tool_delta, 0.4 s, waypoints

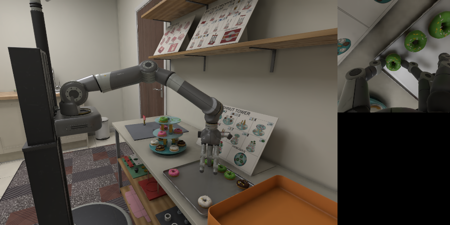R 213 458 831, 1 100 0, -26 0 -96, 38, tips 0 -33 175, 30 117 163, 0 29 177, -30 118 163. Base. Camera 1246, 0 24 97, 100 0 0

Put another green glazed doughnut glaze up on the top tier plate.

R498498477500499500495t500502500i500494504m500498500r500493505 B500500500
